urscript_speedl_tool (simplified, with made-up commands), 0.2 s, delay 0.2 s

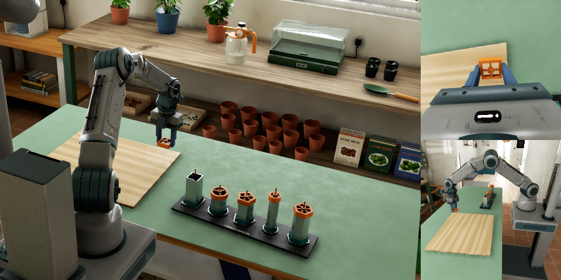R -105 980 1713, -1 100 1, 91 1 -42, 46. Base. Camera 1047, 3 49 87, 100 -6 0

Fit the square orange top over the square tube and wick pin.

speedl(in_tool([-0.151, 0.158, -0.083, 0.01, 0.02, 0.04]), a=5)
rq_move(171)
set_base([0.000, 0.000, 0.00])
